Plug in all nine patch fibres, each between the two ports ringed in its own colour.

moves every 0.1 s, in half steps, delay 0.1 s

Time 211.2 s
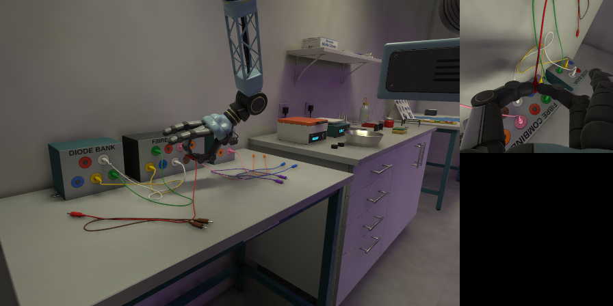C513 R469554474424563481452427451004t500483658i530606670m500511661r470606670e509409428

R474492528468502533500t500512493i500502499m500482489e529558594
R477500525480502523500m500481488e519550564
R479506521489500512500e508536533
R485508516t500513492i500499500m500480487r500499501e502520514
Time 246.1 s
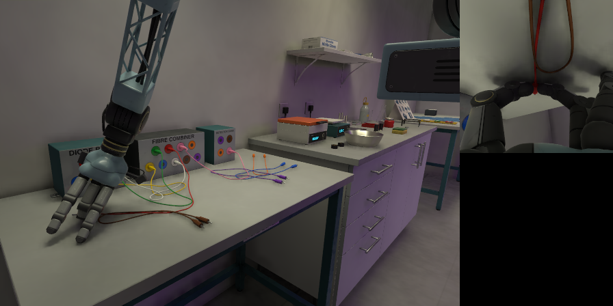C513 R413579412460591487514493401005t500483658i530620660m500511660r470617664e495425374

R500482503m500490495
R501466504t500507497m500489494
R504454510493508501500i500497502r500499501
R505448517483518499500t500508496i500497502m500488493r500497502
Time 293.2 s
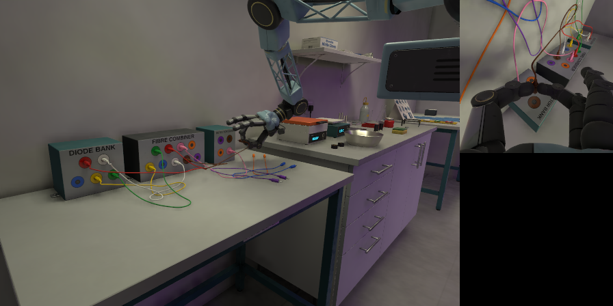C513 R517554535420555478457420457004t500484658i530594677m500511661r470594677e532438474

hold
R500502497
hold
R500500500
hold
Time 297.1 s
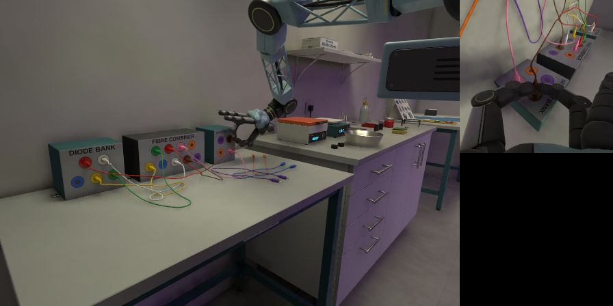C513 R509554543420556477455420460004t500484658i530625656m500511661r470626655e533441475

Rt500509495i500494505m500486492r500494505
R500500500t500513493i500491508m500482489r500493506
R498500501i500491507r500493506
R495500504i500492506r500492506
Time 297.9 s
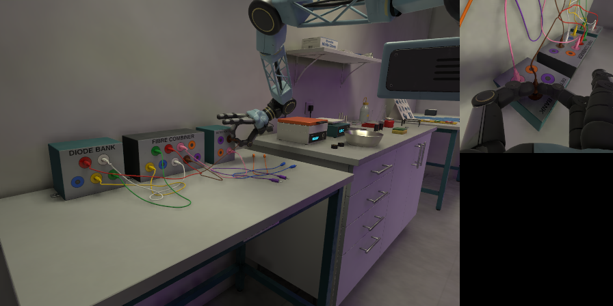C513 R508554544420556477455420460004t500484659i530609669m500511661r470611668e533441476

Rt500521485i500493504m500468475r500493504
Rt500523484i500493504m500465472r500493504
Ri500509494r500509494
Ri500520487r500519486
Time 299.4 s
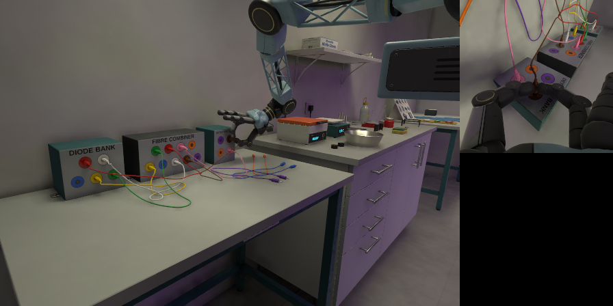C513 R508554544420556478455420460004t500484659i530626656m500511662r470626655e533441476

Rt500499500
R500500500500502500500t500498500m500501500
R502500496m500501500
R511500485500498500500t500495500m500506500r500499501
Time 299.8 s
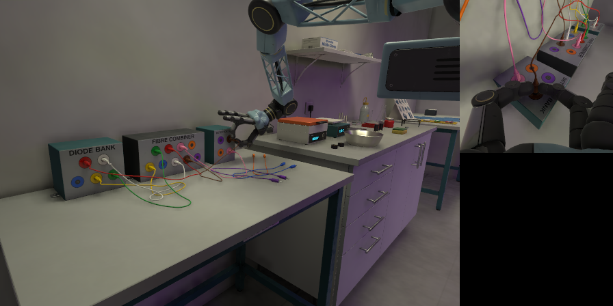C513 R508554544419555480455420460006t500483659i530626656m500513662r470626655e533441475

R521500476499494498500t500496499i500499501m500506499
R526500475t500498499m500504499
R523500477501498502500t500500499m500501499
R514500485501500502500t500502499i500499501
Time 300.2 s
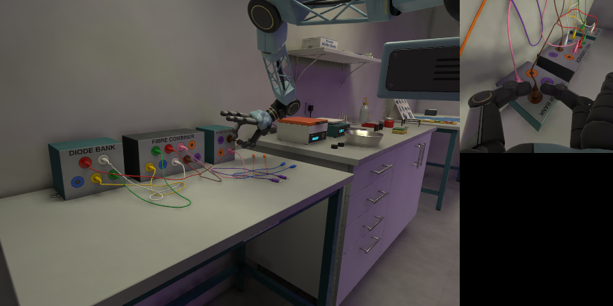C513 R511554540420555478456420460015t500479659i530626656m500518661r470625656e533439475

hold
hold
hold
Rm500499499
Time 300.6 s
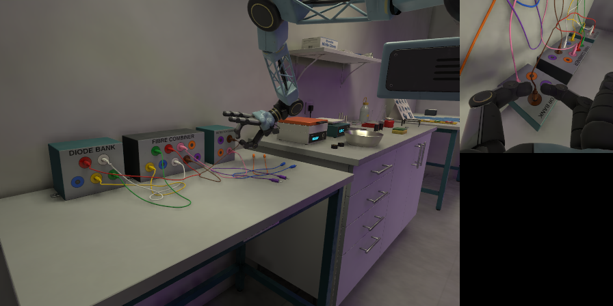C513 R513554539419555479456420459013t500481658i530625657m500517661r470625656e533439475

Rt500503500m500495499
Rt500504500m500494499
Rt500504500m500495500
Rt500504500m500495500
Rt500504500m500495500
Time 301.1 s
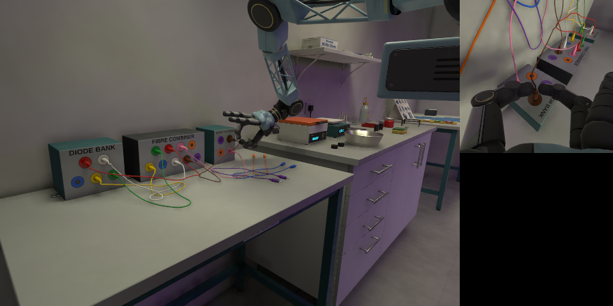C513 R513554539419555479456420459005t500484658i530625657m500512660r470625656e533439475

Rt500504500m500495500
Rt500504500
Rt500504500m500495500
R498500501t500504500m500495500
R494500505t500505499m500494499
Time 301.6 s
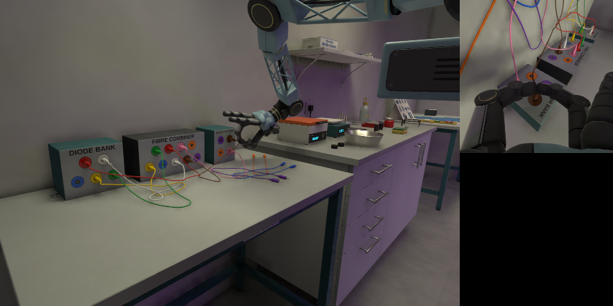C513 R513554539419555479456420459000t500488658i530625657m500508661r470625656e533439475

R489500509t500505499
R484500512t500506499
R481498514t500501499m500497498
R476498515t500509493i500498502m500483489r500496504
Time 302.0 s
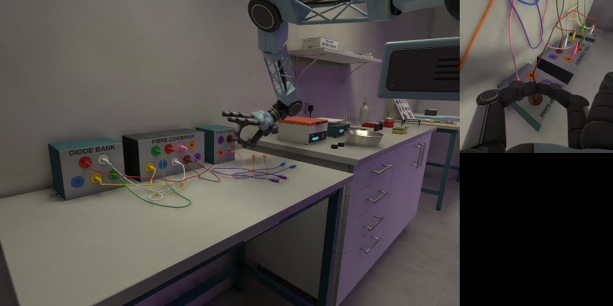C513 R512554540419555479456420460000t500489659i530625657m500507662r470625656e533439475

R481498514t500517487i500494505m500472478r500493506
R482498513t500522483i500491508m500465470r500493506
Rt500522484i500491507m500465471r500492506
Ri500492506r500492506
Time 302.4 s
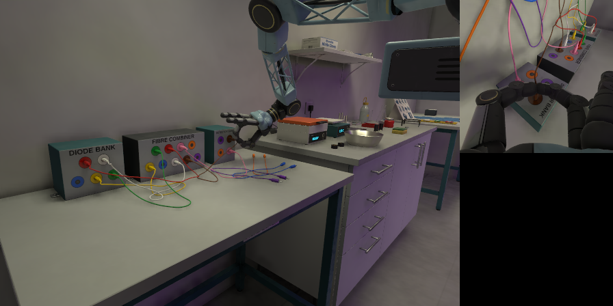C513 R511554540420555478456420460000t500490658i530621660m500507661r470621660e533440475

Ri500492506r500492506
Ri500492505r500492505
Ri500492505r500492505
Rr500492505
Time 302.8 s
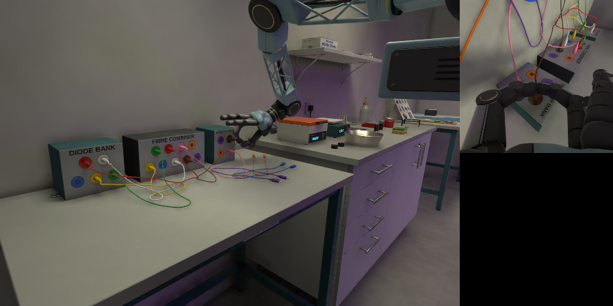C513 R511554540419555479456420460000t500490658i530610668m500507661r470611668e533440475

Ri500493504r500492505
R487498509t500519487i500497502m500469475r500496502
R494500502t500506494i500507495m500485488r500508495
R502500499500500500500t500491500i500519487m500506497r500519487
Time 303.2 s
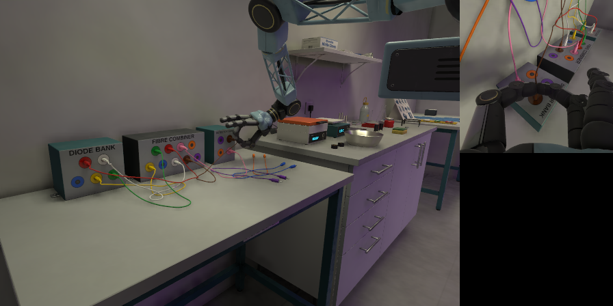C513 R511554540419555479456420460000t500490658i530603673m500507661r470602673e533440475

R506498500t500486502i500519486m500515499r500522485
R512490505t500485502i500514489m500517500
R522484510t500490501i500506494m500513502
R530476503t500496500i500503497m500505501e505492503
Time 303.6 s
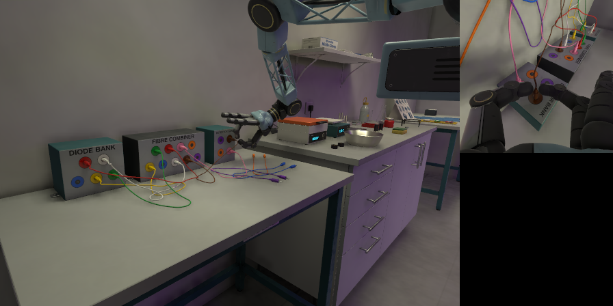C513 R512554541419555479456420460014t500480658i530620661m500518659r470623659e533439475

R535472491
R536474477502496499500i500503497m500499500
R531482465502486499500i500503497
R527494458505472496500i500503497
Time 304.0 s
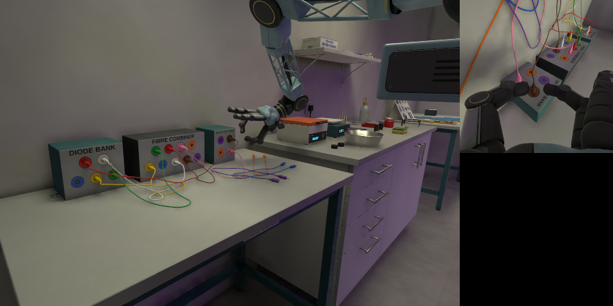C513 R519549539420555479456420459024t500476658i530618662m500523660r470624658e534435475

R524504452509454492500i500503497e496506498
R523508450512440492500e500502500
R521508455515432492500i500505496e492508494
R518512457515430492500e488506489
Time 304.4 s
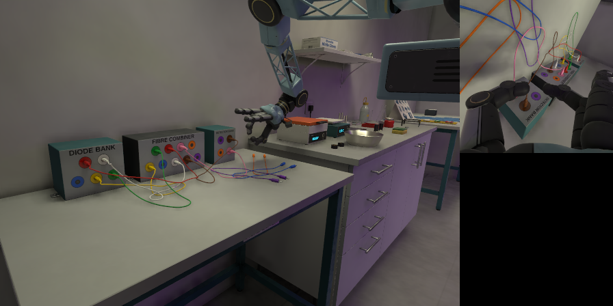C513 R525549529431560461467425443023t500476658i530616665m500522660r470624658e533435474

R513514457516428494500e485502486
R514512458519428497500i500505496e475504477
R513512460518426500500i500505496
R511514458517426501500
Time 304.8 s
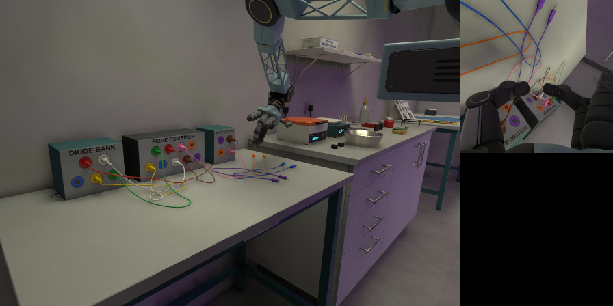C513 R529551520458569440499434425023t500476658i530621660m500522660r470624658e530436471

R511516458517428504500
R514516458517428507500
R514516458517428507500
R511516458515426508500
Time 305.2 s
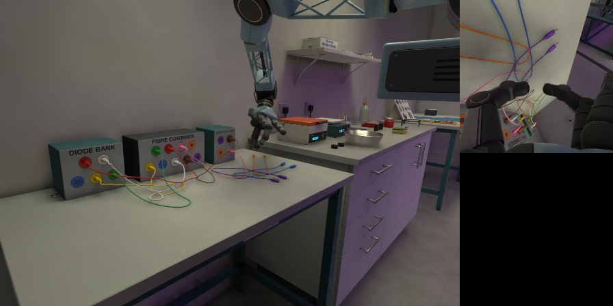C513 R532554511488576436541445427023t500476658i530625657m500522660r470624658e521437461

R511518458513426512500
R513518460510426515500
R511516461509428513500e458488425
R510516462508428515500
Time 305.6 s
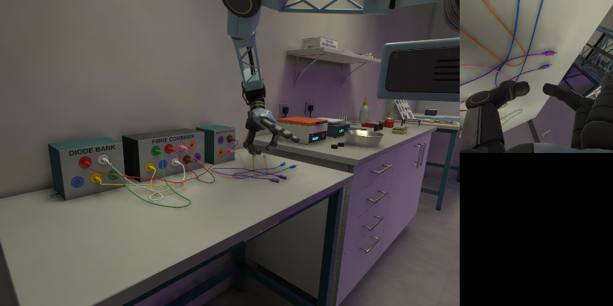C513 R536558503512582444577457454023t500476658i530625657m500522660r470624658e512434448

R510518462505426517500e462492424
R511516467502424517500e467490426
R510516469500426516500e474484435
R508516469499426517500e484472445
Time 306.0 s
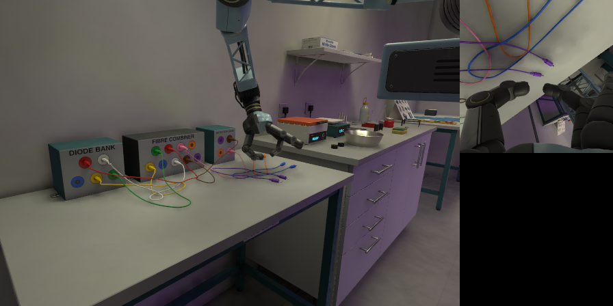C513 R538561495528586457595469499023t500476658i530625657m500522660r470624658e504432434

R509516471495426518500e489470454
R509518471492426515500
R507520472491428514500
R507522475489434512500
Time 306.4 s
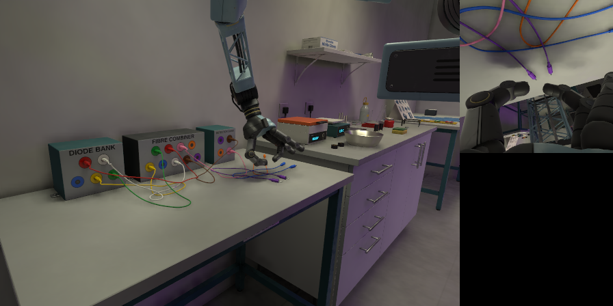C513 R541565490536589471585482550023t500476658i530625657m500522660r470624658e502426424

R507522478491444511500
R504524483492460507500
R504528486497478503500
R502528493498492501500
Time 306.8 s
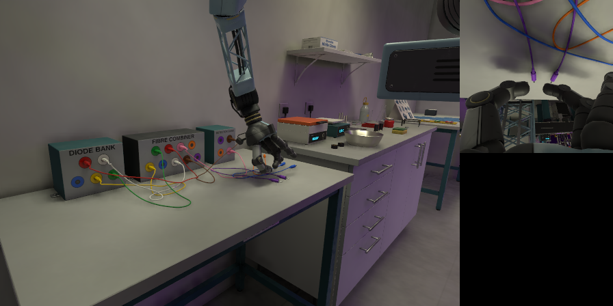C513 R542570485539590480559492581023t500476658i530625657m500522660r470624658e502422421

R502522496
R503514500
hold
hold
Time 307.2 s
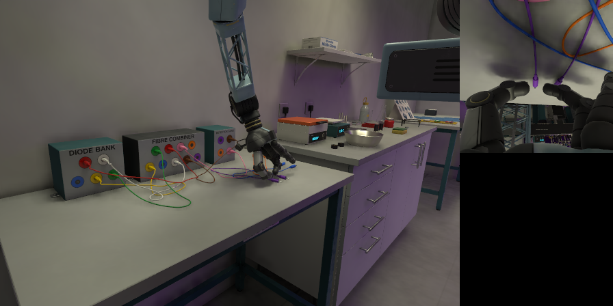C513 R542574484539590481556493583023t500476658i530625657m500522660r470624658e502425422

hold
R502484506
R508468515500498500500
R519462534500492500500
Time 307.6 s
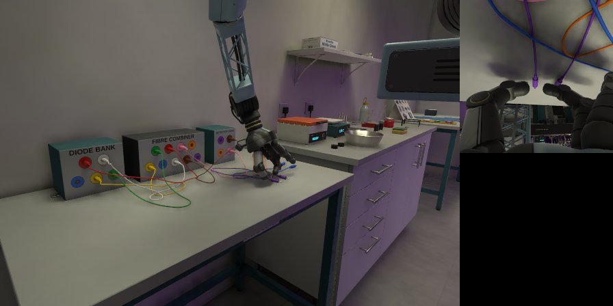C513 R543574484539590481556493583023t500476658i530625657m500522660r470624658e502424422

R533468553500484500500
R546476574500470500500
R553482587502460499500
R555488590502454499500
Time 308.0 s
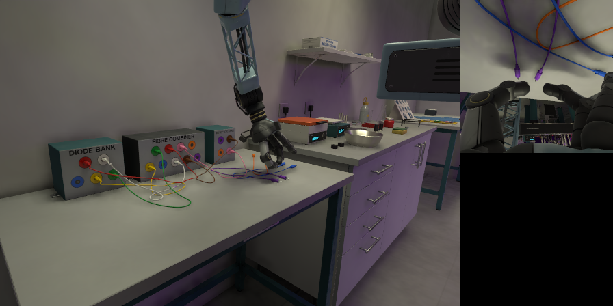C513 R547568493540590485549493587023t500476658i530625657m500522660r470624658e505420427

R555494590500450500500e520494541
R554500588501448502500e525494547
R551508583503446500500e531490553
R545514570503450500500e543480564
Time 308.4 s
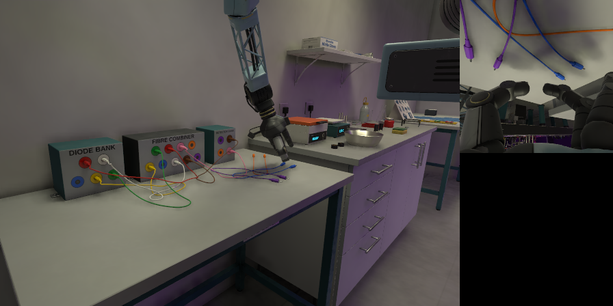C513 R560566514542591501512494599023t500476658i530625657m500522660r470624658e510419437

R535522555503456500500e552472569
R522528537503472500500e542486557
R512532519501486502500
R502528506
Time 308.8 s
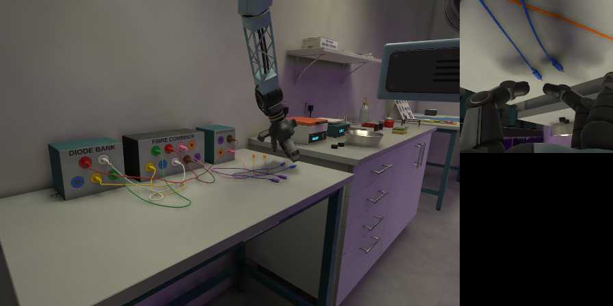C513 R568570526540590514482493598023t500476658i530625657m500522660r470624658e519415450

R500522500500498500500
hold
hold
hold
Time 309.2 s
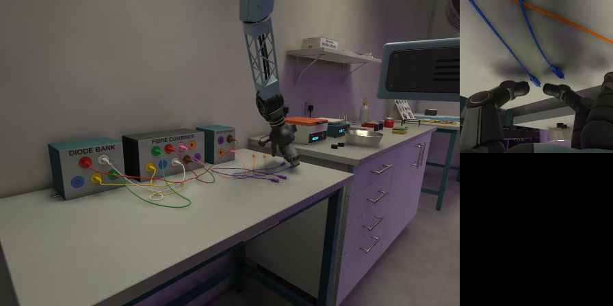C513 R568574527540590515479493598023t500476658i530625657m500522660r470624658e520418453

hold
R506508500
R508514501
R506518500
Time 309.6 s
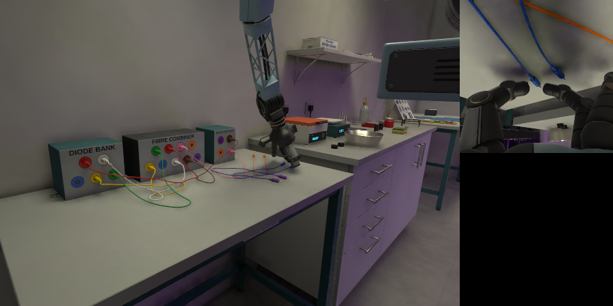C513 R569575527540590515479493598023t500476658i530625657m500522660r470624658e520418453

R500516500
R499512498
R500508500
R500506500
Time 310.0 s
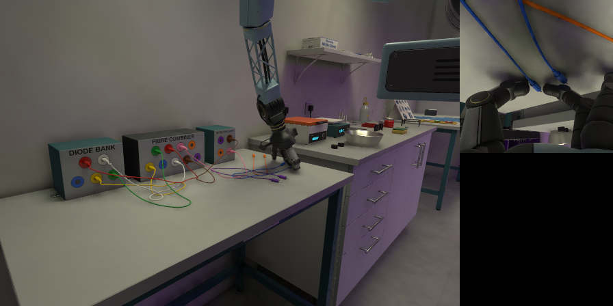C513 R569578527540590515479493598023t500476658i530625657m500522660r470624658e520420454

hold
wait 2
Rt500503500m500497500
R500502500t500504500m500495500
R500502500502500499500t500504500
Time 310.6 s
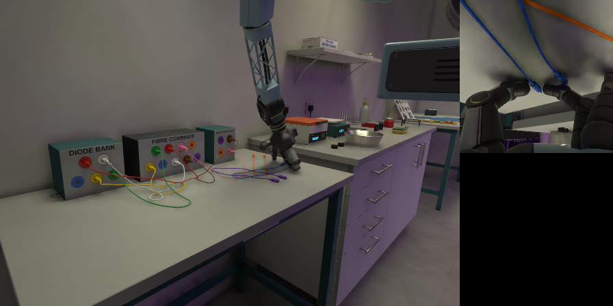C513 R569579527540591515479493598020t500477658i530625657m500521660r470624658e520421455

Rt500504500m500495500
Rm500495500
Rt500503500m500495500
Rt500503500m500495500
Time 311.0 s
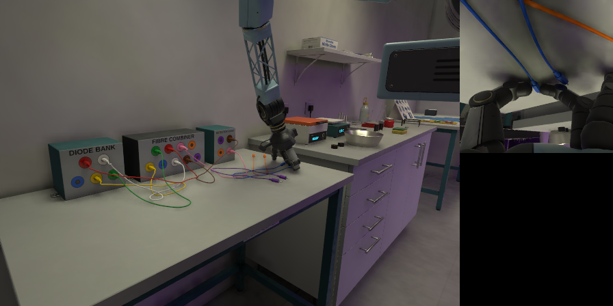C513 R569579527540590515479493598011t500481657i530625657m500515660r470624658e519421454

Rt500503500m500495500
Rt500499501m500499500
Rt500506496i500496503m500488492r500499501
Rt500514491i500493506m500477483r500496504
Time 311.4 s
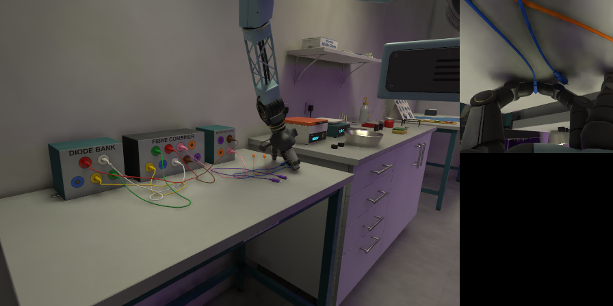C513 R569579527540590515479493598006t500482658i530625657m500512660r470624658e519421454

Rt500515491i500493506m500476483r500493506
Rt500517490i500492506m500475483r500492507
Ri500492506m500474483r500493506
Rt500518489i500492506m500473482r500494504
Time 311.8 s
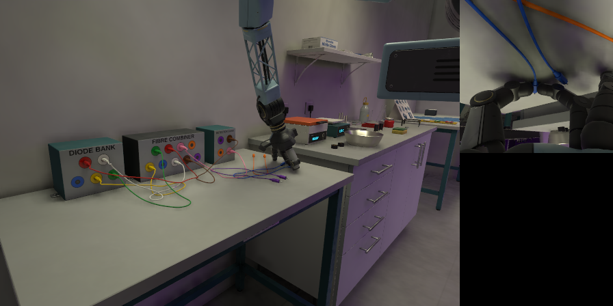C513 R569579527540590516479492598005t500483658i530620661m500511659r470617664e519421454

Ri500492506m500472480r500496503
hold
R502500499t500519487i500492506m500471478r500495503
R502498499r500498501
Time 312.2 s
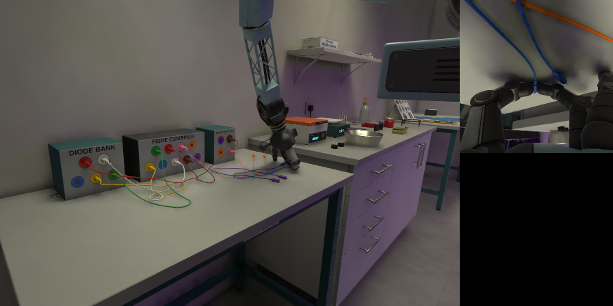C513 R569578527540590516479492597004t500483658i530618663m500511660r470612667e519421454

R509490492
R517480483t500520486i500492505m500470477r500496502
R532476464500502500500t500521486i500492505m500469476r500494504
R543478446503504500500t500518488i500492505m500472480r500492505
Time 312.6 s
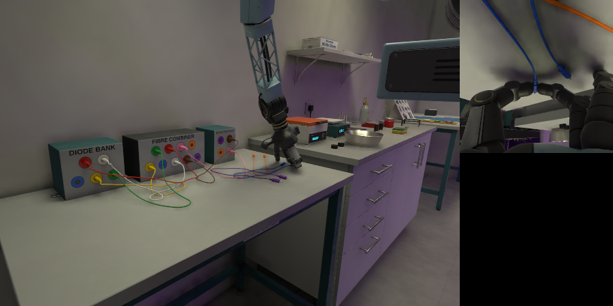C513 R571576525540590516479492597004t500483658i530610668m500511660r470608670e520418453

R549488428506508500500t500515490i500492505m500477484r500492505
R547494414506512500500t500512492i500492505m500482488
R541494408506518500500t500510494i500491504m500484490r500497501
R534488406504522499500r500500499
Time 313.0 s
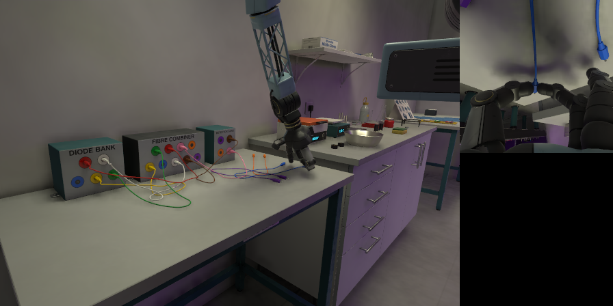C513 R581573509540590517486488598004t500483658i530601674m500511660r470599675e521411450

R522482406503528500500t500513492i500496502m500481487r500501499
R512478407500532500500t500515491i500497501m500478485r500498500
R502476408499534498500t500517489i500498501m500475482r500496502
R493476410499536498500t500519487m500472479
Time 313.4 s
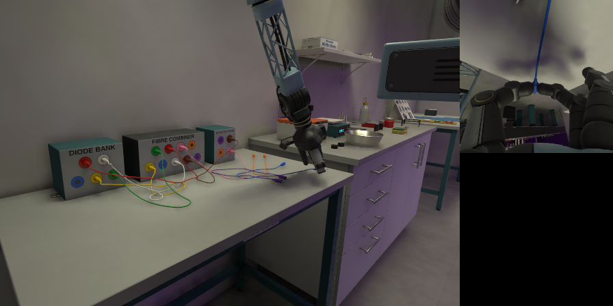C513 R585569490543590511506485599004t500483658i530595676m500511660r470598675e518406443

R480478414499538498500t500521486m500469476r500497501
R473478417497540500500t500522484m500468474
R463480421497540500500
R455482422497540500500
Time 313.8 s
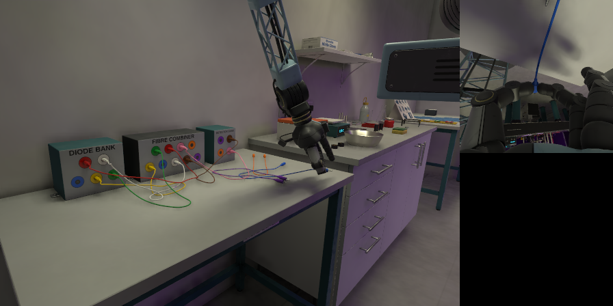C513 R581564471544590498533486593004t500484658i530594676m500511661r470594676e514402431

R447486427500538500500
R442490431500540500500
R440492435497540500500
R439494437497540500500
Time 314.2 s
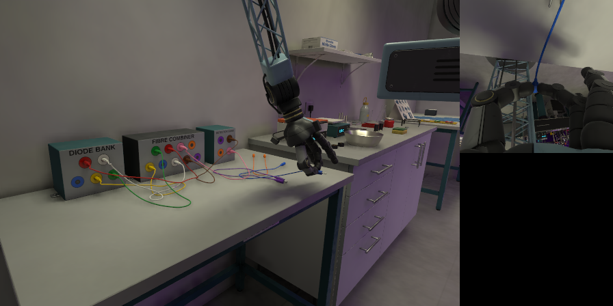C513 R570562455542590486558485580004t500484658i530594676m500511661r470594676e510400417

R435498438498540501500
R435500438498542501500
R433500442498542501500
R431502443498540501500
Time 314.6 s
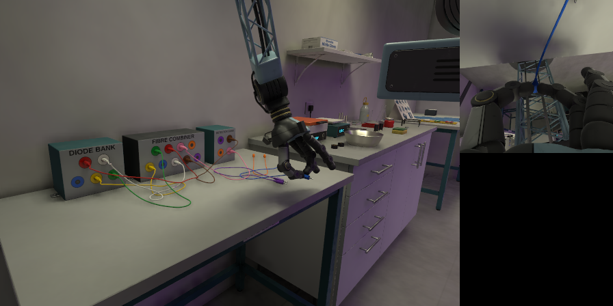C513 R556561442536590474579485559004t500484658i530594676m500511661r470594676e508399408

R429504443498538501500
R426506443498538501500e496500471
R426506446498538501500
R426506446498536501500
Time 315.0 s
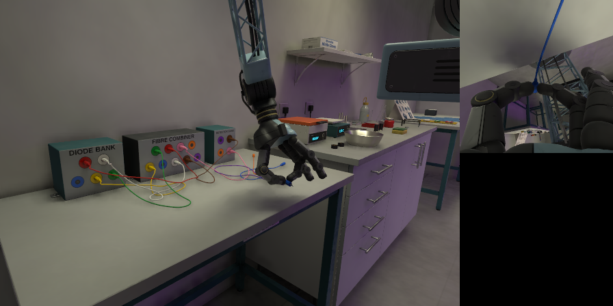C513 R541562430528590465593485535004t500484658i530594676m500511661r470594676e507398401

R421504447498534501500
R421506447498534501500
R423506448498532501500
R427506453500530503500
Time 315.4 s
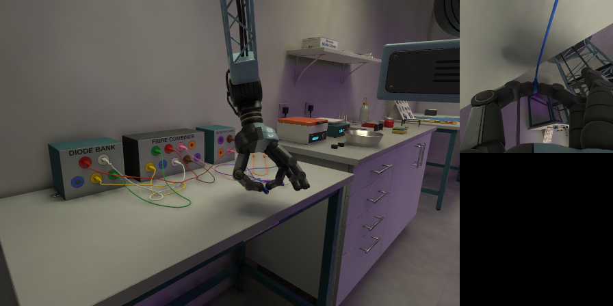C513 R525563418518589459598485511004t500484658i530594676m500511661r470594676e506398395

R439504461500526503500e497498476
R454504469498518501500e497498481
R470502481500512500500e499500490
R481502490500508500500e500498494
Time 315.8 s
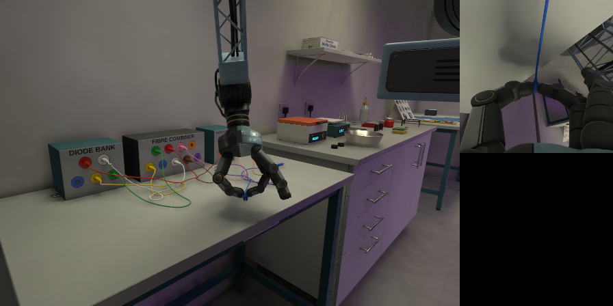C513 R513564410511589457599485495004t500484658i530594676m500511661r470594676e506398390

Rt500519486i500499501m500471478r500499501e500498497
R499500498t500516489i500494502m500475483r500494502
R500500500500500503500t500513491i500493503m500480487r500492503
Rt500510493i500496501m500484490r500496502
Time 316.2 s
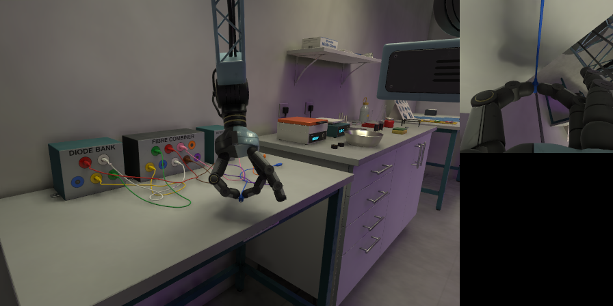C513 R511564409510590457599485492004t500484658i530593677m500511661r470593677e506398389

Ri500501500r500501500
Ri500504498r500504498
hold
Ri500503498r500504498
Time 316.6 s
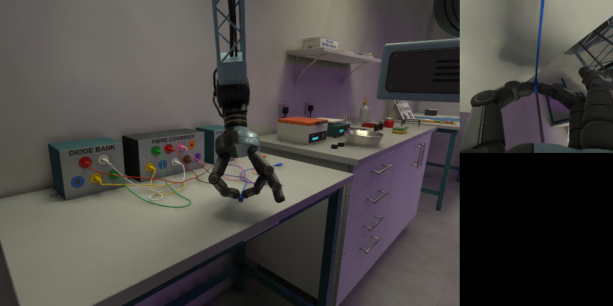C513 R511564409509590457599486492004t500483658i530590678m500511661r470590678e506397390

hold
R493500495500502500500
R482500489500504500500
R466500477500508500500
R448500466500512500500
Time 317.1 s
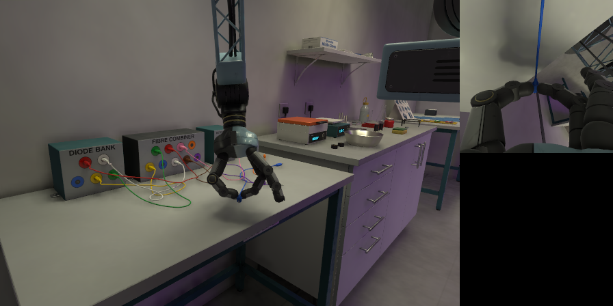C513 R509564408509590456599486491004t500483658i530593676m500511661r470593676e506397389

R435502456500516500500t500511493i500501500m500483490r500501500
R427502453500518500500t500513491m500480487
R424502450500520500500t500515490i500501500m500477484e498504462
R424502450500518500500t500517488m500474481e497506460
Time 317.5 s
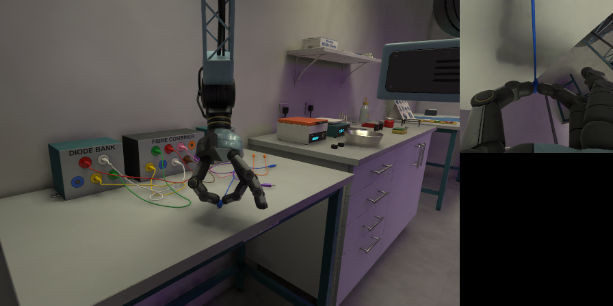C513 R496565400505590456597486481004t500483658i530594676m500511661r470595676e506398383

R424502447498516501500t500519486m500471478e498506464
R424502447500516503500t500521485m500468475
R427502447500516503500t500521484m500468474
R426502446501516502500
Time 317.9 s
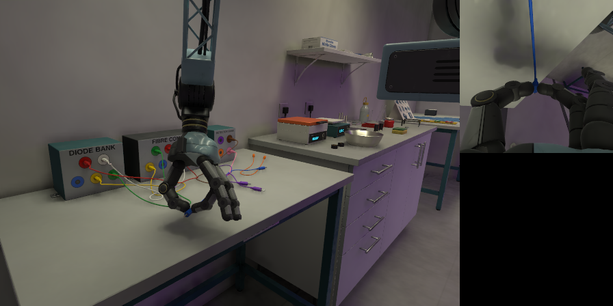C513 R482565391500589455594485470004t500483658i530594676m500511661r470595676e505399375

R427502444500514500500
R426502443498512501500
R427502444500512503500
R427500444500512503500e498516459
